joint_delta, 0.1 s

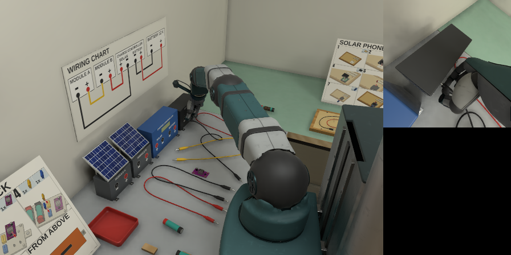R joints 66 80 33 48 38, 393 -661 34, 26 33 -91, -13 -92 -37, 0, tips 17 35 107, 19 54 108, 6 45 63. Torso joints 686. Base. Camera 110 553 811, 18 -82 -54, -98 -22 0

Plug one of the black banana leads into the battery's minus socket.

R496468569431511500t501515493i504484487 B500500500
